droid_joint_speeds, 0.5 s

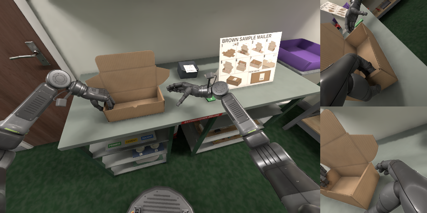R joints 47 25 -34 76 95 -57 18, 559 -33 926, -33 85 -42, 94 35 -3, 96, tips 15 -20 119, 21 112 121, 5 112 123, -13 112 119, -28 112 97. L joints 45 56 -31 93 96 -80 -51, 471 288 898, 1 -6 -100, -30 95 -6, 8, tips 15 -32 124, 24 -55 125, 6 -55 124, -10 -43 55, -22 -42 51. Torso joints 271. Base. Head 3 45. Camera 102 5 1358, 66 4 -75, 6 -100 0

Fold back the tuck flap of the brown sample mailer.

[0.45, 0.03, -0.29, 0.18, -0.32, -0.41, 0.32, 0.13, 0.000, 0.028, 0.010, 0.000, -0.036, 0.004, -0.001, -0.038, 0.002, 0.000, -0.039, 0.002, 0.002, -0.022, 0.012, 0.33, -0.01, 0.00, 0.12, -0.02, -0.26, 0.38, 0.59, 0.000, 0.028, 0.000, 0.000, -0.036, 0.001, 0.000, -0.036, 0.002, 0.000, 0.006, 0.011, 0.000, 0.005, 0.009, 0.000, 0.000, 0.000, 0.000, 0.00, 0.00]
